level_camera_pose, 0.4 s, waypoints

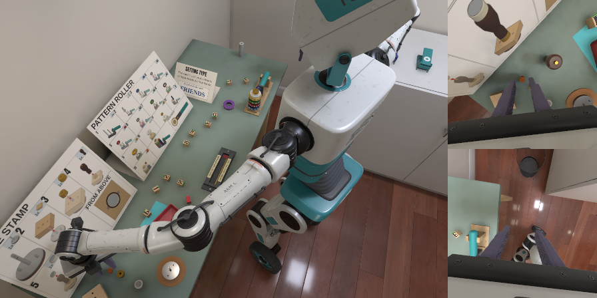R 379 891 1068, 0 100 0, 93 0 -37, 62. L -367 991 209, 0 100 0, 85 0 52, 33. Base. Camera 1859, 0 83 55, 100 0 0
R595723517500600500593500463062 L408748302500600500585500552033 B500500500

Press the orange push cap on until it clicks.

L408752303500600500585500552033
